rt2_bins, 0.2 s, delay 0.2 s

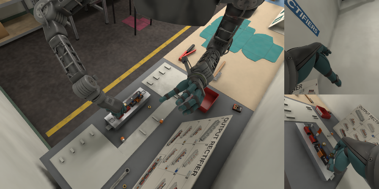R 385 -142 69, 1 0 -100, -11 99 0, 8, tips 18 31 107, 17 65 109, 6 43 74, -10 40 66. L 459 94 394, 77 -61 -15, -50 -44 -75, 96, tips 15 12 123, 21 -106 124, 4 -106 125, -13 -107 122. Base. Camera 746 87 805, -56 -16 -81, -30 95 3

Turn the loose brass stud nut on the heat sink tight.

0 116 130 128 128 128 128 237 128 128 128 128 128 128 128 128 128 128 128 128 128 128 128 128 128 128 0 128 128 128 128 128 128 128 128 128 128 128 128 128 128 128
